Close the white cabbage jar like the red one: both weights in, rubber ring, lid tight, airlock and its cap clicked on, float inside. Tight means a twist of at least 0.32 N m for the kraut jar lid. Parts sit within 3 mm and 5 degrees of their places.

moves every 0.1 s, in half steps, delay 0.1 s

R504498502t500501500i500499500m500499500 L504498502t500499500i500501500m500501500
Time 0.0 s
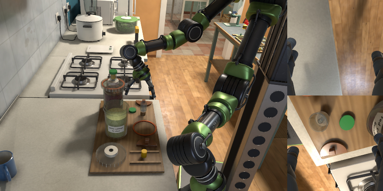C531 R506660522500600500401500517126t500425646i512574647m488574647e567582557 L550653353500600500599500483126t500575645i512426647m488426647e582595428

R503498506500510500500t500509500i500491500m500491500 L501500514497498505500t500491500i500509500m500509500
R503496515497526501500t500512500i500488500m500488500 L499502531494496511500t500488500i500512500m500512500
R505490530496550500500t500511500i500489500m500489500 L493506564486488522500t500489500i500511500m500511500
R505484546493572501500t500510499i500490499m500490499 L487510597479480534500t500489500i500511500m500511500
R510474562491586500500t500511500i500489500m500489500 L481512628476470546500t500489500i500511500m500511500
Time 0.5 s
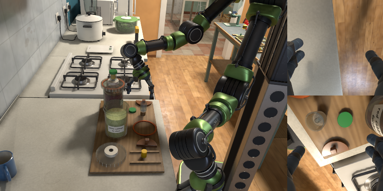C531 R506659524500600499405500532106t500438646i512561647m488561647e569585559 L548654358493600496599506487107t500563646i512439647m488439647e584599432

R512466575491594500500t500511500i500489500m500489500 L477514649474460552500t500489500i500511500m500511500
R516456585490598497500t500512500i500488500m500488500 L470512658480452555500t500489500i500511500m500511500
R517450591488600496500t500511500i500489500m500489500 L466512661489442555500t500489500i500511500m500511500
R519444596487600495500t500511500i500489500m500489500 L463508659500436552500t500489500i500511500m500511500
R522440600486598492500t500511500i500488500m500488500 L459506657509432548500t500489500i500511500m500511500
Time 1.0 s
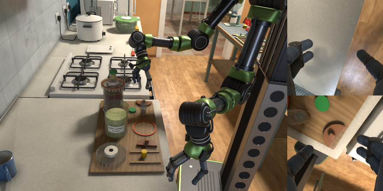C531 R508652539498600493444505583072t500455646i512544647m488544647e582599573 L542656387465590475591539513074t500546646i512455647m488455647e601612460

R522436603486598492500t500512500i500488500m500488500 L458502655518430543500t500489500i500512500m500512500
R524434604485598490500t500512500i500488500m500488500 L457498654525430538500t500488500i500512500m500512500
R523432605486598488500t500512500i500488500m500488500 L458494650533430531500t500488500i500512500m500512500
R525432606486598488500t500505499i500496499m500496499 L458490647538432522500t500495499i500504499m500504499
R525432606487598486500t500517495i500486497m500486497 L456486642542434515500t500483495i500513497m500513497
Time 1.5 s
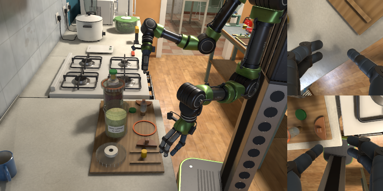C531 R512639559497599485508515598038t500472646i512527647m488527647e598607583 L533656417456583466561556556040t500529646i512472647m488472647e615614475

R525432606485596485500t500505499i500496499m500496499 L455484639544434507500t500496499i500503499m500503499
R523430605483596484500t500515495i500488497m500488497 L453482638545434501500t500486495i500511497m500511497
R523430605483596482500t500497502i500501501m500501501 L453480638548436496500t500504502i500499501m500499501
R524432604483596482500t500495502i500503501m500503501 L452476640548436491500t500494499i500505499m500505499
R522434603483594482500i500505502m500505502 L452474640548434487500t500506503i500497502m500497502
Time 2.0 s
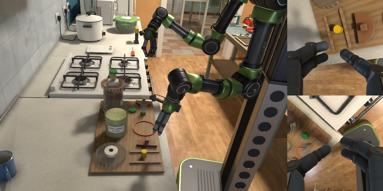C531 R516626580495597477568520570019t500483643i512518645m488518645e607610588 L525653444468591473525536590022t500519643i512480645m488480645e617614475

R522440591483584484500 L452472645548432482500
R518452573487568486500 L450470648547432480500t500506502
R513468548490546490500 L449468652546432477500
R507482524 L447468651546432477500
L447468651545432474500i500499500m500499500
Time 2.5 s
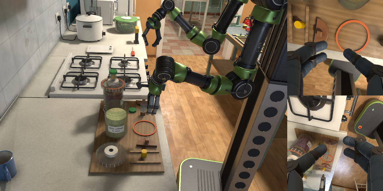C531 R519616595491595470595517527028t500477645i512522646m488522646e610611591 L516648473488599491483507598028t500523646i512478646m488478646e609614473

R504496502 L447468651545432474500
L449468647544436473500
L451470639543440475500
L460474617537450477500
L468480590527460483500
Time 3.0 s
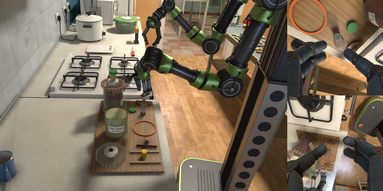C531 R519615596491595470595516525028t500477645i512522646m488522646e610611592 L507642502504598519442487581029t500524646i512478646m488478646e599613474

L479486557517474489500
L488492530510486494500
hold
hold
hold
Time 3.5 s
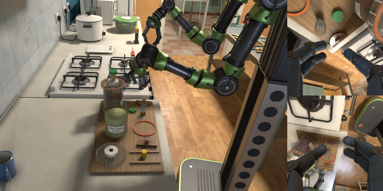C531 R519615596491595470595516525028t500477645i512522646m488522646e610611592 L503640512508595530430484570029t500524646i512477646m488477646e595612476

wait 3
R504498500 L504498497
hold
hold
R503498499
hold
hold
B500501502
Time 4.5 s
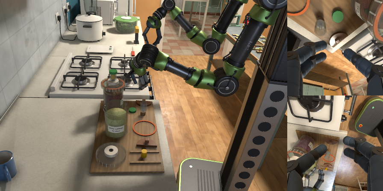C531 R520615596491595470595516525028t500477645i512522646m488522646e610611592 L503640512508595530430484570029t500524646i512477646m488477646e595612476

B497510512
B493525529
B489539545
B486548555
B485549557
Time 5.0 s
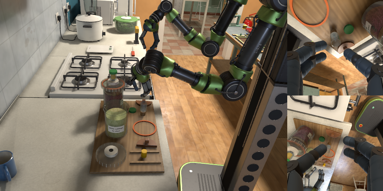C531 R515616574494595469593517534028t500477645i512522646m488522646e606611580 L506640489505595530424484563029t500524646i512477646m488477646e599612463

B487544551
B492531537
B496514517
hold
hold
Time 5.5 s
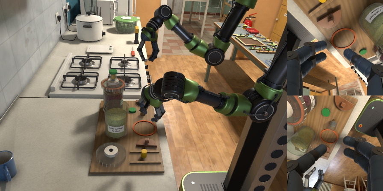C531 R513615536498595470587516546028t500477645i512522646m488522646e601611554 L516640451500595532416483552029t500524646i512477646m488477646e612612438

hold
hold
hold
hold
hold
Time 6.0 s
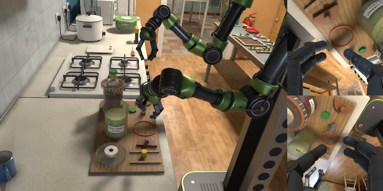C531 R512615539498595469587517546028t500477645i512522646m488522646e601611555 L515640454501595531416484552029t500524646i512477646m488477646e612612439

hold
hold
hold
hold
hold
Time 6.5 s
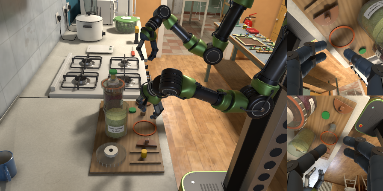C531 R512615540498595469587516546028t500477645i512522646m488522646e601611555 L515640454501595531416484553029t500524646i512477646m488477646e612612438

hold
E493500
E470500
E438500
E408500
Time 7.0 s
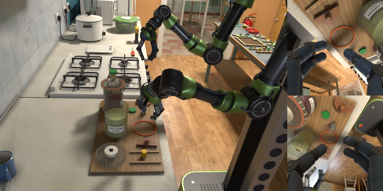C531 R512615539498595469587516546028t500477645i512522646m488522646e601611555 L515640453501595531416484552029t500524646i512477646m488477646e612612438

E392500
E397500
E423500
hold
hold
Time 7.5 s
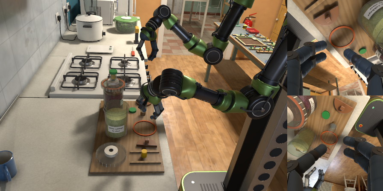C531 R512615539498595469587516546028t500477645i512522646m488522646e601611555 L515640453501595531416484552029t500524646i512477646m488477646e612612438

hold
hold
hold
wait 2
R502514500 L502514500
R502534498 L502534498
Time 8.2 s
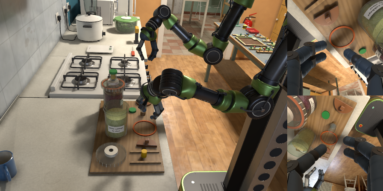C531 R512615539498595469587516546028t500477645i512522646m488522646e601611555 L515640454501595531416484552029t500524646i512477646m488477646e612612438

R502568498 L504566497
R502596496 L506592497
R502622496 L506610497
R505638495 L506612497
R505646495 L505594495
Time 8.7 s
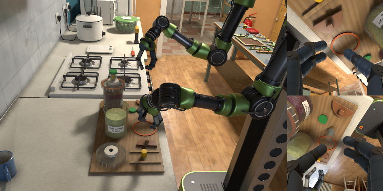C531 R512631539499595469587516546028t500477645i512522646m488522646e607612554 L515655453501595531416484553029t500524646i512477646m488477646e614612439

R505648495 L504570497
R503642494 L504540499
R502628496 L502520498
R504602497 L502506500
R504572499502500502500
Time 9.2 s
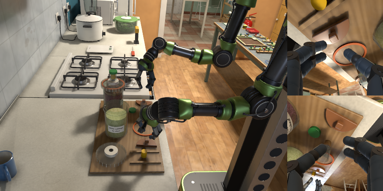C531 R512659537499595469587516546028t500477645i512522646m488522646e614613553 L516667453501595531416484552029t500524646i512477646m488477646e615613439

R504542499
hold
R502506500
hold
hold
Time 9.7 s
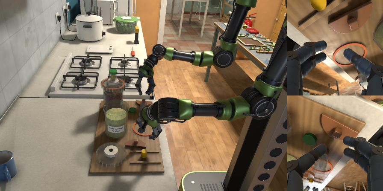C531 R512667537498595469587517546028t500477645i512522646m488522646e615613553 L515667453501595531416484552029t500524646i512477646m488477646e615613439

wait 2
R500520500 L488498496
R498544500 L472496494500502500500
R498562500498500498500 L451496492500504500500
R498562500 L435494490500506500500
R500546500 L437498490500506500500
L448498493500506502500
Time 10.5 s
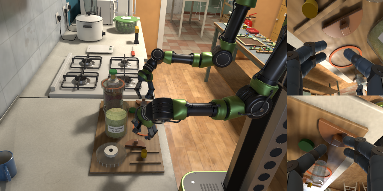C531 R512674537499595469587516546028t500477645i512522646m488522646e613613553 L509667452502595531417484554029t500524646i512477646m488477646e608611438

L470500496
hold
hold
hold
R502500500i500501500
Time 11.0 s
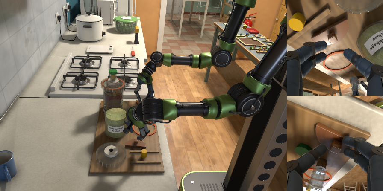C531 R512678537499595469587516546028t500477645i512522646m488522646e613613553 L502667451502595531419483556029t500524646i512477646m488477646e601609437

hold
Ri500502501
hold
Rt500504500i500497501m500495500
Ri500496500
Rt500504500i500495500m500495500
Rt500504500i500495500m500495500
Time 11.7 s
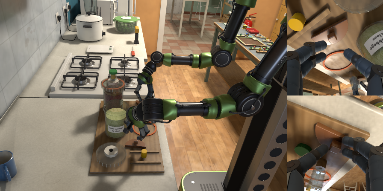C531 R512678537499595469587516546022t500480645i512520647m488518647e613613553 L502667451502595531419483556029t500524646i512477646m488477646e601609437

Rt500504500i500495500m500495500
Rt500499500i500495500m500495500
Ri500495500m500495500
Ri500495500m500499500
Ri500495500m500501500
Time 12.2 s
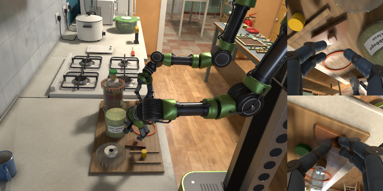C531 R512678537499595469587516546015t500480645i512513646m488513647e613613553 L502667451502595531419483556029t500524646i512477646m488477646e601609437

Ri500495500
Ri500495500
Ri500496500
Ri500501500m500498499
Rt500505499i500498499m500495499
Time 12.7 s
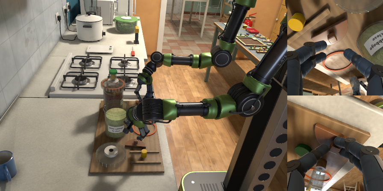C531 R512678537499595469587516546013t500480645i512506646m488514647e613613553 L502667451502595531419483556029t500524646i512477646m488477646e601609437

Rt500509497i500495497m500492497
Rt500511496i500493497m500491497
R502488500t500509497 L502504500
R502468500m500490496 L502516500
R499438496t500504499i500499500m500493498 L502532500500498498500
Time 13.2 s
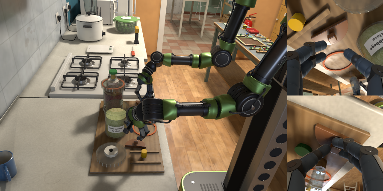C531 R512677537499595469587516546007t500484644i512503644m488513647e613613553 L502667451502595531419483556029t500524646i512477646m488477646e601609437

R496406485502498500500m500492497 L502548500
R488382464502494500500t500505499 L502554500
R480370437502490500500t500506498i500498499m500491496 L502550500
R474372408500488500500t500507497i500497499m500490496 L502536498
R470380385500486498500t500508497m500489496
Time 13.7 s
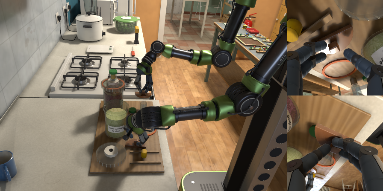C531 R510658531500595470586516549007t500484645i512503645m488513647e612613552 L502676451502595531418484555029t500524646i512477646m488477646e599608436

R466392371500484498500
R457402363500484498500i500497499 L502502500
R448412360500486500500
R435420361500486500500
R425434359500488500500
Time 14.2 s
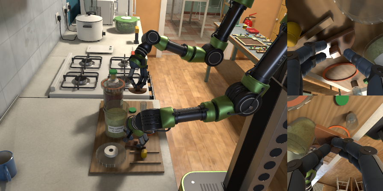C531 R501638506504596471581515557007t500484644i512503645m488512647e598610547 L502678451502595531418484555029t500524646i512478646m488477646e599608436

R418452358500488498500
R415476360500488498500 Li500499501
R418502366500490500500
R430520386500492500500
R447526412
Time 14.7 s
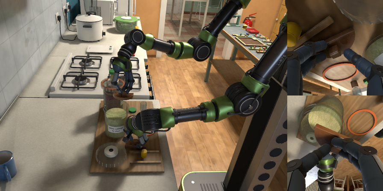C531 R485632478508596472576513564007t500484644i512503645m488512647e576598535 L502678450502595531418484555029t500524646i512478646m488477646e599608436

R467520445
R483512474500498502500m500488495
hold
hold
R502498502
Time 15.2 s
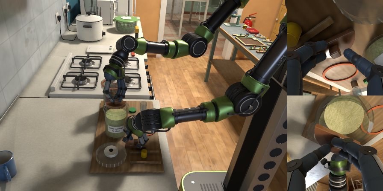C531 R479636469508596472574513566006t500484644i512503645m488512647e568591528 L502678450502595531418484555029t500524646i512478646m488477646e599608436

hold
Li500498501
hold
hold
R501498504
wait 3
Lt500496500i500503501m500504500
Lt500495500i500505500m500505500
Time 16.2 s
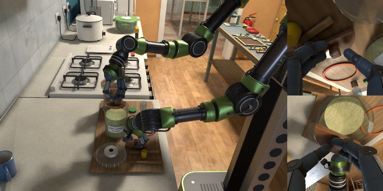C531 R479636469508596472574513566006t500484644i512503645m488512647e568591528 L502678450502595531418484555029t500524646i512478647m488477646e599608436

Lt500495500i500505500
Lt500495500i500506500m500505500
Lt500497500i500505500m500505500
Lt500500499i500505500m500505500
Lt500501500i500505500m500505500
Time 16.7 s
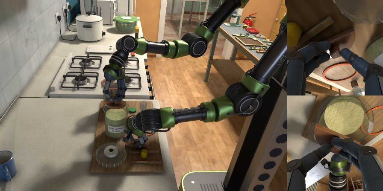C531 R479636469508596472574513565006t500484644i512503645m488512647e568591528 L502678450502595531418484555017t500518646i512484647m488485647e599608436

Li500505500m500505500
Li500505500m500501500
Li500505500m500499500
Li500505500
Li500505500
Lt500498499i500502500m500501499
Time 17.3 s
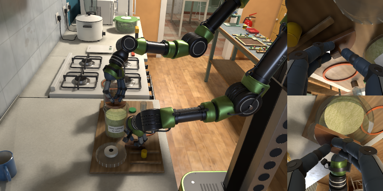C531 R479636469508596472574513566006t500484644i512503645m488512647e568591528 L502678450502595531418484555014t500520646i512491646m488487647e599608436

Lt500494498i500502499m500504499
Lt500491497i500503498m500507498
hold
R504498502 L502494500m500507498
R508510503496504501500t500507498m500487495 L504474501
R509524505493506505500 L502452500i500501500m500508497
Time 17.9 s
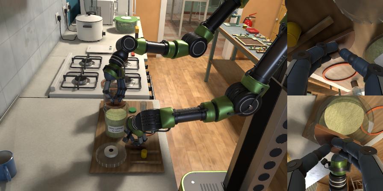C531 R479636469508596472574513565006t500484644i512503645m488512647e568591528 L502678451502595531418484555008t500516645i512497645m488487647e599608436

R509540505 L502436502m500509497
R508548503 L502432502m500510496
R504552501 L502450502t500494498i500502499
R504556501 L502470500t500493498i500503499m500511496
R502554496 Lt500491497m500512495
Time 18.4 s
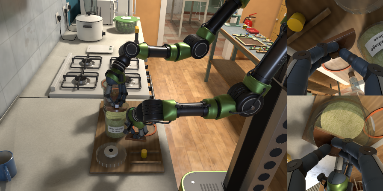C531 R480644470505595469576517563006t500484645i512502645m488512647e571593530 L503667451502595531418484555007t500516645i512497644m488487647e601609437

R498538498
R500526500 Lm500513495
R500516500
R500508500
hold
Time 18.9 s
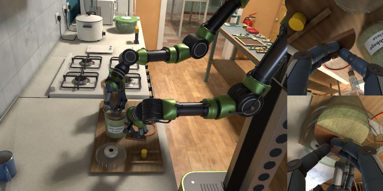C531 R479651469505595469576516563006t500483645i512502644m488511646e570593530 L502667450502595531418484555006t500515645i512498644m488487647e601609437

hold
hold
hold
hold
L500498502
L499498504
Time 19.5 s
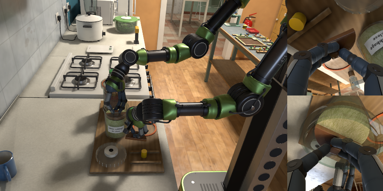C531 R479651469505595469576516563006t500483645i512502644m488511646e570593529 L502667450502595531418484555006t500515645i512498644m488487647e601609437

hold
hold
R502502502
hold
Rt500509497i500499500
hold
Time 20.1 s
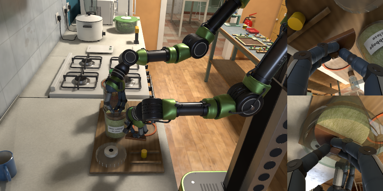C531 R479651469505595469576516563006t500483645i512502644m488511646e570593529 L502667451502595531418484555006t500515645i512498644m488487647e601609437

Rt500504499i500499500m500494498
Rt500499500i500500499m500499500
Rt500499500i500502500m500501500
Rt500498500i500503500m500502500
hold
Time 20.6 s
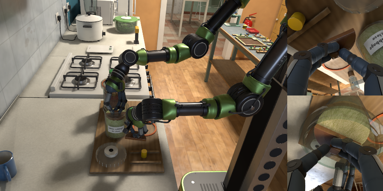C531 R479651469505595469576516563008t500482645i512502644m488512647e570593529 L502667451502595531418484555006t500515645i512498644m488487647e601609437

hold
R502490500
R502474500t500502499 Lt500493498m500514494
R502450502t500504499
R502426502t500504500
